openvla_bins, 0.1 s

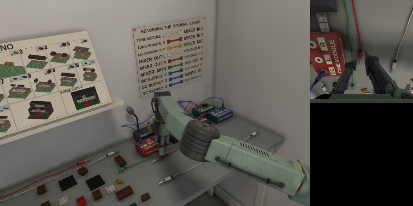R 33 214 1052, 1 94 35, 52 30 -80, 20. Base. Camera 706, -8 -90 -43

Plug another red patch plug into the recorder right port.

128 132 130 128 128 128 43 128 128 128
